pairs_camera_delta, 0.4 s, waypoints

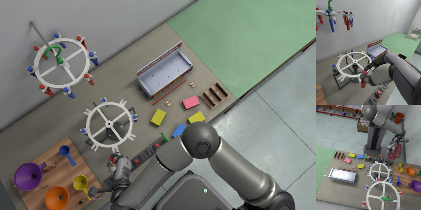R -158 185 822, -58 -10 81, 49 -83 25, 3, tips 13 28 104, 14 51 105, 5 37 57, -8 35 51. Base. Camera 1092, 0 -29 -96

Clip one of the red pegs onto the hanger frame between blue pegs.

position x=+15 y=-113 z=+27 rotation rx=+0.3 ry=+4.7 rz=+15.9 grip=-3 thumb thumb_x=+2 thumb_y=+4 thumb_z=-1 index index_x=+0 index_y=-4 index_z=-1 middle middle_x=+0 middle_y=+0 middle_z=+1 ring ring_x=+0 ring_y=+0 ring_z=+0
